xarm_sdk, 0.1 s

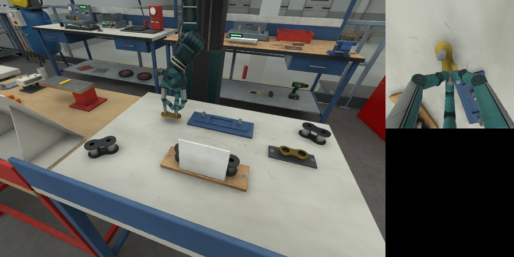R 407 119 78, 0 0 -100, -78 63 0, 7, tips 0 -11 151, 10 6 152, -10 6 152. Base. Camera 927 468 441, -71 -36 -61, -47 88 2
arm.set_servo_cartesian([406.8, 119.1, 77.8, -179.9, 0.0, -128.7])
arm.set_gripper_position(38)
arm.move_thumb(0.0, -11.0, 151.3)
arm.move_index(10.3, 5.9, 151.9)
arm.move_middle(-10.4, 6.0, 151.7)
base.move(0.0, 0.0, 0.0)

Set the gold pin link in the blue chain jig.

arm.set_servo_cartesian([406.1, 123.2, 82.7, -179.8, -0.1, -128.7])
arm.set_gripper_position(220)
arm.move_thumb(0.0, 18.9, 128.7)
arm.move_index(-27.3, -15.8, 114.9)
arm.move_middle(27.6, -16.0, 115.7)
